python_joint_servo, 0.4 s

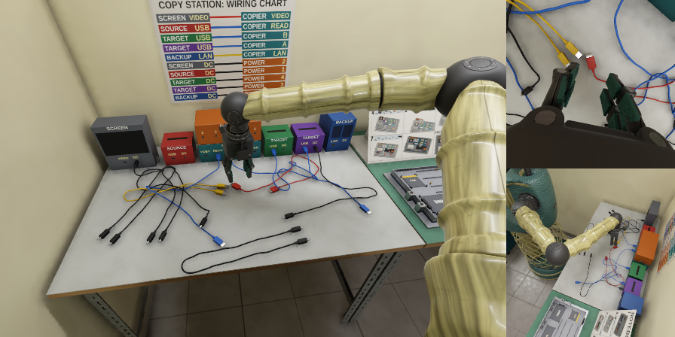R joints 110 45 67 111 -85 -74 61, 717 -170 895, 11 0 -99, 4 -100 0, 49. Torso joints 554. Base. Head -18 40. Camera 131 -27 1412, 73 -24 -64, -31 -95 0
arm.servo_j([1.925, 0.793, 1.169, 1.944, -1.487, -1.299, 1.067])
arm.gripper.move(0.049)
torso.move(0.554)
base.move(0.000, 0.000, 0.000)
head.move(-0.320, 0.699)

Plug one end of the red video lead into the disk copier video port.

arm.servo_j([1.850, 0.826, 1.156, 1.939, -1.526, -1.223, 0.566])
